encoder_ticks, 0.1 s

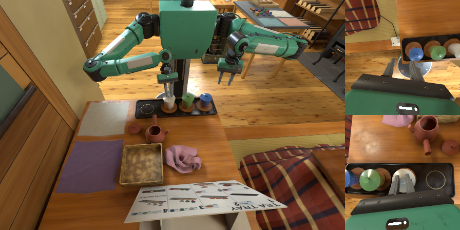R joints 69 43 -80 142 -134 97 -97, 438 -127 117, 49 8 -87, 17 -99 1, 16. L joints 89 43 -76 121 96 -102 64, 468 160 219, -1 0 -100, -26 -97 0, 40. Torso joints 523. Base. Camera 1104 -180 725, -64 7 -76, 8 100 2
2828,2539,1138,3668,526,3149,939,16,3060,2542,1183,3430,3146,890,2772,40,523,0,0,2048

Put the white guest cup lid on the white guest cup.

2825,2538,1136,3668,522,3149,940,9,3060,2542,1183,3430,3145,890,2771,40,523,0,0,2048
